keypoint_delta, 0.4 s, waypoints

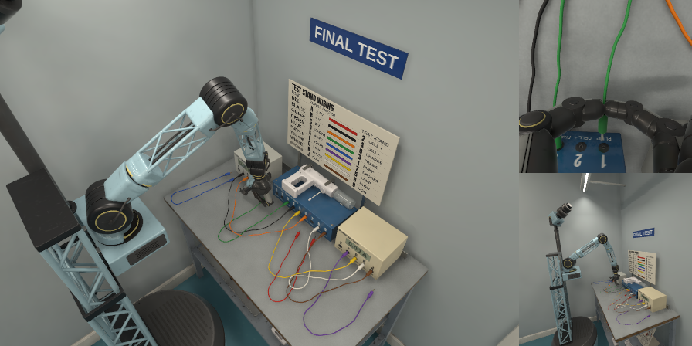R -40 1278 1130, 3 100 3, -64 0 77, 0, tips 0 -13 158, 30 120 161, 0 7 160, -30 119 161. Camera 1326, -3 69 72, 100 4 0

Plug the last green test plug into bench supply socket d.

R437452546496501500496501500t500506496i500500499m500491495r500500500
